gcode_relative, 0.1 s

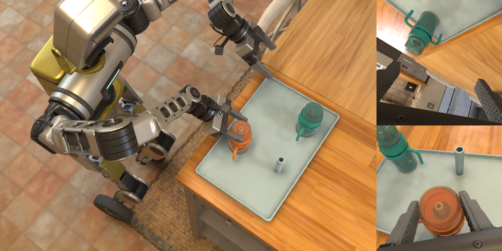R 497 65 135, 74 19 -65, 26 -97 0, 58. L 496 264 234, 74 7 -67, -27 94 -20, 110. Base. Camera 658 -483 1334, -23 37 -90, 89 45 -5

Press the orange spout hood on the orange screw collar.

T1 G91 G1 X-0.3 Y0.7 Z5.0 A0.0 B0.0 C0.0 S47.4
